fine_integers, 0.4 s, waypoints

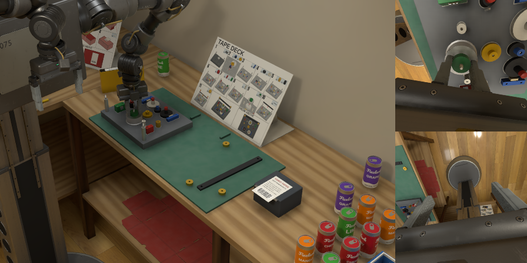R 316 -30 534, 0 0 -100, 0 -100 0, 110. L -58 486 83, 0 0 -100, 43 91 0, 33. Base. Camera 1506 -687 1335, -59 57 -57, 70 72 0
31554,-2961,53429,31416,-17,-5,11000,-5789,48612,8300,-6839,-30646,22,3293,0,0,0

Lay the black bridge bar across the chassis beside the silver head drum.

31557,-2969,53430,31419,-9,-7,11000,-5713,48575,8868,-6844,-30642,11,4593,-1,19,1
